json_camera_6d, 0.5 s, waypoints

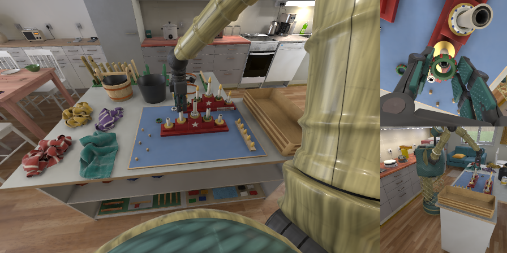R -50 -108 715, 0 73 69, 27 66 -70, 40. Base. Head -20 43. Camera 593, 0 -73 -68
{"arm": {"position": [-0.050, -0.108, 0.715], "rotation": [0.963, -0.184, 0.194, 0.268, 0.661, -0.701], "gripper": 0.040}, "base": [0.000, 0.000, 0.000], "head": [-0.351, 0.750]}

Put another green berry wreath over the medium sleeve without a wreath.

{"arm": {"position": [-0.049, -0.091, 0.730], "rotation": [0.963, -0.186, 0.197, 0.271, 0.661, -0.700], "gripper": 0.038}, "base": [0.000, 0.000, 0.000], "head": [-0.350, 0.750]}
